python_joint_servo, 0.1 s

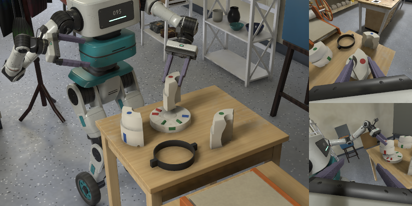R joints -20 52 57 123 -46 92 -18, 294 -285 259, 28 90 -34, 82 -41 -41, 128. L joints 72 8 -49 68 -108 73 -12, 624 -86 169, 27 -65 -71, -87 -48 11, 56. Torso joints 344. Base. Camera 1828 -1163 998, -67 55 -50, 65 76 -4
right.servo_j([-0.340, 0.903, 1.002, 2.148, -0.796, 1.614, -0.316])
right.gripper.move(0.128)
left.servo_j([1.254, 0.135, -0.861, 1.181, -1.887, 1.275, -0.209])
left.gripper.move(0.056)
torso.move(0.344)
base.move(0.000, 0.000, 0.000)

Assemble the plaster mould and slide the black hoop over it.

right.servo_j([-0.341, 0.902, 1.003, 2.150, -0.796, 1.614, -0.316])
left.servo_j([1.271, 0.059, -0.884, 1.118, -1.882, 1.250, -0.243])
left.gripper.move(0.046)
